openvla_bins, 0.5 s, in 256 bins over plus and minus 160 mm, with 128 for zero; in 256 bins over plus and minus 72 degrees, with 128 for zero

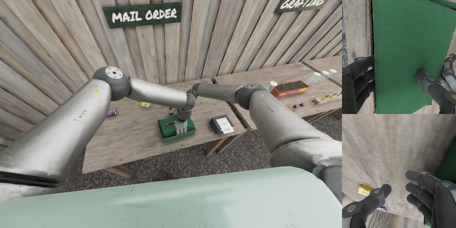R 5 -23 893, -55 42 72, 30 90 -31, 23, tips 0 -22 145, 23 20 146, 0 19 146, -23 20 147. L 46 83 760, -6 40 91, -30 -88 37, 61, tips 0 39 145, 23 -40 147, 0 -40 147, -23 -40 147. Base. Head -6 55. Camera 776, 0 -57 -82

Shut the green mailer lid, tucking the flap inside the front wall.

128 128 128 128 128 128 55 128 128 128 128 128 128 128 129 128 128 128 128 133 144 126 107 133 124 112 128 131 128 128 127 128 128 126 128 128 126 128 128 128 128 128 128
